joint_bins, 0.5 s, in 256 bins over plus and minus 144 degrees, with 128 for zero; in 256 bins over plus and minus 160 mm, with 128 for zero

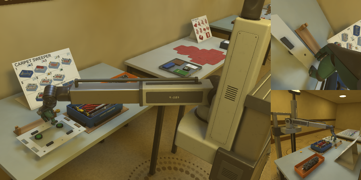R joints -37 84 299 -27 -70 36, 742 439 58, -16 -25 -95, 98 3 -18, 39, tips 16 20 122, 21 74 123, 4 74 123, -13 67 119, -28 69 107. Torso joints 710. Base. Camera -285 1101 912, 52 -71 -48, -78 -62 8

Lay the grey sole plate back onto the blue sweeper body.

130 132 110 129 126 124 67 128 128 128 128 128 128 128 128 128 128 128 128 128 128 128 128 128 128 128
